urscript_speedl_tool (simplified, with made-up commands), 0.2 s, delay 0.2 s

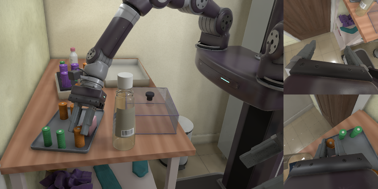R -160 382 550, -17 74 -65, -97 0 26, 27. L 224 310 322, -68 73 10, 26 11 96, 94. Camera 440, 2 43 90, 100 -5 0

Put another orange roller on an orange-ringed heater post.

right: speedl(in_tool([0.135, 0.007, -0.170, -0.09, -0.01, 0.10]), a=5)
right: rq_move(196)
left: speedl(in_tool([0.000, 0.000, 0.000, 0.00, 0.00, 0.00]), a=5)
left: rq_move(0)
